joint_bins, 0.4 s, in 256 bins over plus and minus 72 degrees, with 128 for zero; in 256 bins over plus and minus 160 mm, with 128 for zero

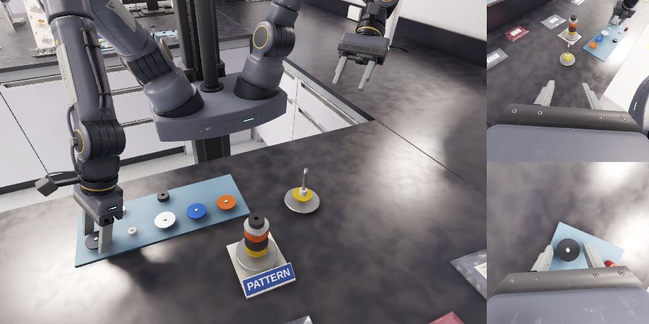R joints 10 36 -11 101 -57 33 -90, 489 -414 27, 16 -33 -93, -89 -45 0, 59. L joints 15 2 -9 118 39 51 -107, 416 235 219, 43 -61 -67, -82 -57 0, 53. Torso joints 535. Base. Camera 961 -252 528, -73 27 -63, 37 93 -3

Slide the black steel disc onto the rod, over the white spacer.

128 128 128 128 128 128 128 84 128 128 128 128 128 128 128 123 128 128 128 128
